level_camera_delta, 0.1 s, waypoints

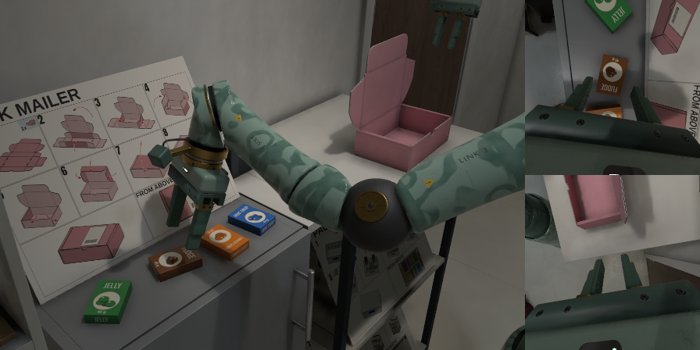R 461 336 1295, -24 93 -27, -76 0 65, 29. L -132 478 676, -29 94 -18, -53 0 85, 64. Base. Camera 542, 0 49 87, 100 1 0

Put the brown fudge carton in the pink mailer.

R500500500 L488541491500500500500 B500500500
